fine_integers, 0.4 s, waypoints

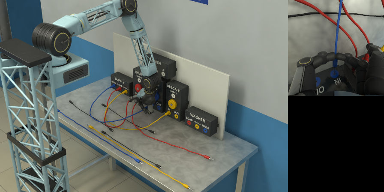R 679 30 54, 12 39 -91, 10 91 40, 0, tips 0 -13 159, 30 99 174, 0 9 161, -30 99 174. Camera -898 -1564 1382, 62 62 -48, 71 -71 0
67891,2957,5394,1871,29708,6181,0,0,-1297,15889,3034,9944,17423,0,875,16142,-3034,9924,17384

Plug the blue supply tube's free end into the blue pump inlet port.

68347,2343,6086,1558,29584,6084,0,0,903,14289,3034,9744,17523,0,-2523,13342,-3034,9702,17520
